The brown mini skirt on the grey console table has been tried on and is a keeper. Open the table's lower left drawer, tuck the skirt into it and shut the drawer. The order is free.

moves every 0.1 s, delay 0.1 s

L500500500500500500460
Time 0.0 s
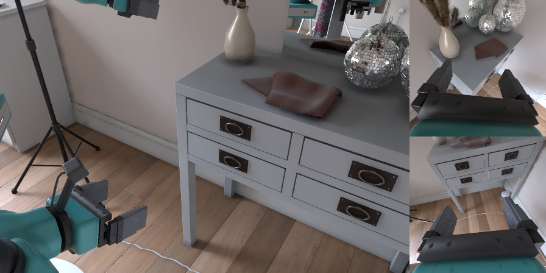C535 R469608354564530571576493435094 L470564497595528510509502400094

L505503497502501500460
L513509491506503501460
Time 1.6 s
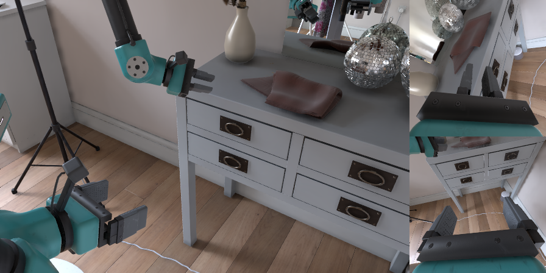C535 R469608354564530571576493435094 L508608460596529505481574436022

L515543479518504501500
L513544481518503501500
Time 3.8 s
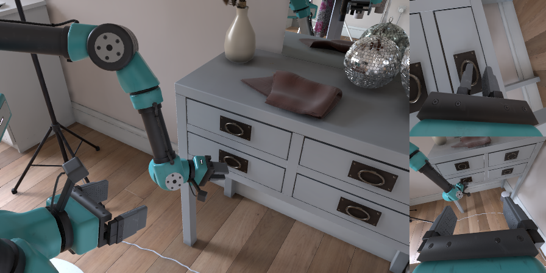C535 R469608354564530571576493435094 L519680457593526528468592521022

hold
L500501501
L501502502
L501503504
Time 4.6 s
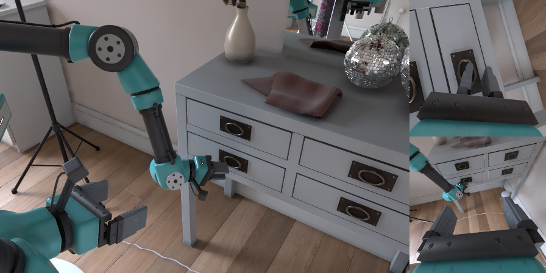C535 R469608354564530571576493435094 L520682459593526528468592521022

L502500504
L503500504
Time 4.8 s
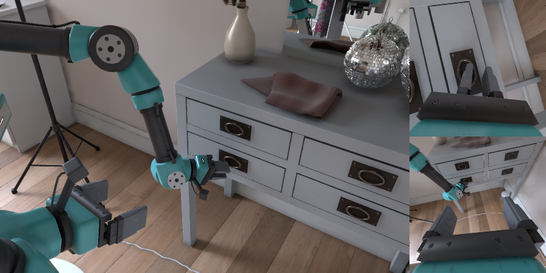C535 R469608354564530571576493435094 L520682460593526528468592521022

L503500505
L503500505
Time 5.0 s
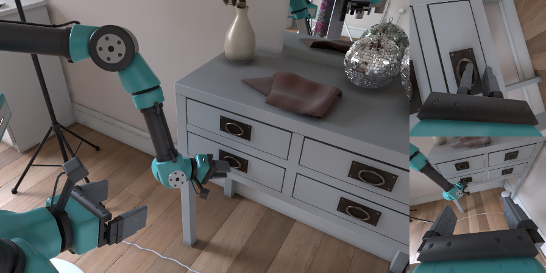C535 R469608354564530571576493435094 L521682460593526528468592521022

L503500505
L503500504
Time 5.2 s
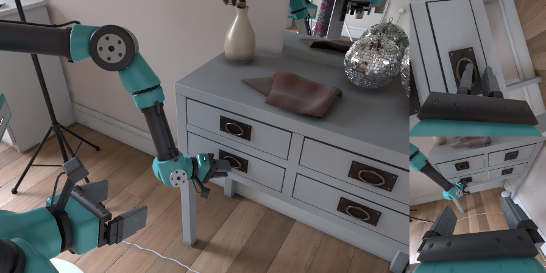C535 R469608354564530571576493435094 L521682462593526528468592521022

L502500504
L502500504
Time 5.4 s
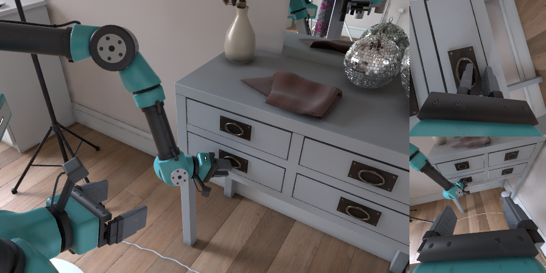C535 R469608354564530571576493435094 L522682462593526528468592521022

L500500500
hold
R500500500
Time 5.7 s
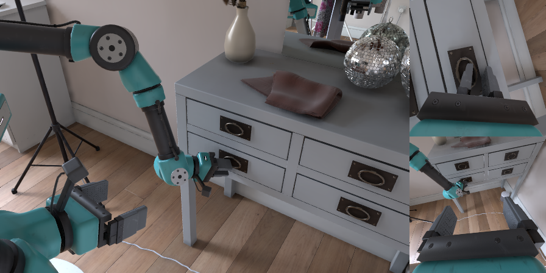C535 R469608354564530571576493435094 L522682463593526527468592521022

hold
R500500500
hold
L500500500500500500478
hold
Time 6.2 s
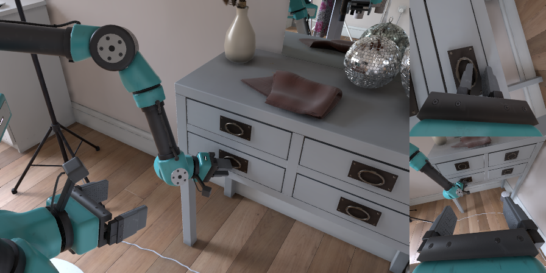C535 R469608354564530571576493435094 L522682463593526528468592521022

hold
hold
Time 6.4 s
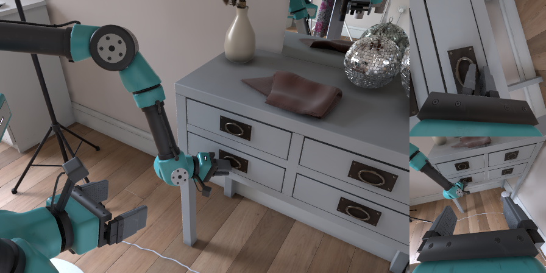C535 R469608354564530571576493435094 L522681462593526527468593521009

hold
R500500500
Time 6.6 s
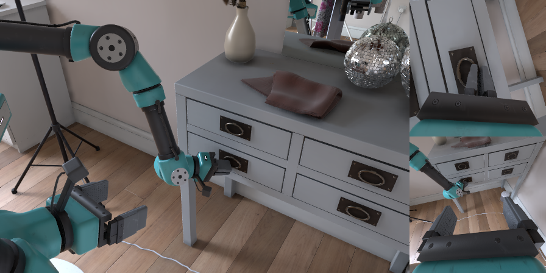C535 R469608354564530571576493435094 L522681462593526528468592521007

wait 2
L496500496
L493498492
